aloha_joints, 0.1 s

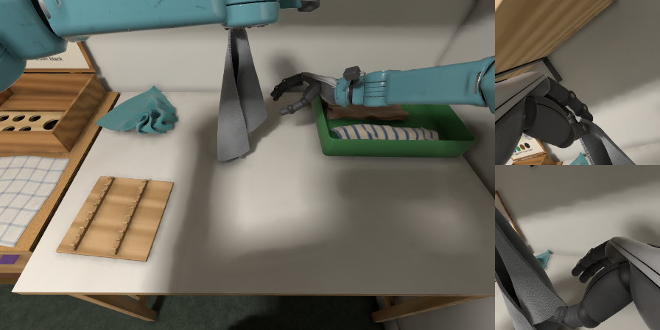R joints 106 24 -139 59 42 36 131, 660 -83 149, -18 85 -50, 98 22 2, 51, tips 15 14 124, 21 79 125, 4 80 126. L joints 112 10 -93 88 34 -91 102, 657 26 330, 54 1 -84, -78 -36 -50, 0, tips 15 -42 123, 26 -52 125, 4 -54 124. Torso joints 253. Base. Head 0 52. Camera 166 0 520, 62 0 -78, 0 -100 0
[1.961, 0.176, -1.621, 1.532, 0.593, -1.596, 1.782, 0.00, 0.015, -0.042, 0.123, 0.026, -0.052, 0.125, 0.004, -0.054, 0.124, 1.849, 0.418, -2.422, 1.036, 0.737, 0.626, 2.291, 0.53, 0.015, 0.014, 0.124, 0.021, 0.079, 0.125, 0.004, 0.080, 0.126, 0.253, 0.000, 0.000, 0.000, 0.000, 0.901]

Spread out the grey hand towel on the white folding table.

[1.961, 0.177, -1.621, 1.532, 0.593, -1.596, 1.782, 0.00, 0.018, -0.063, 0.113, 0.020, -0.038, 0.117, 0.004, -0.048, 0.121, 1.848, 0.418, -2.422, 1.037, 0.738, 0.625, 2.290, 0.53, 0.015, 0.015, 0.124, 0.021, 0.079, 0.125, 0.004, 0.080, 0.125, 0.253, 0.000, 0.000, 0.000, 0.000, 0.901]
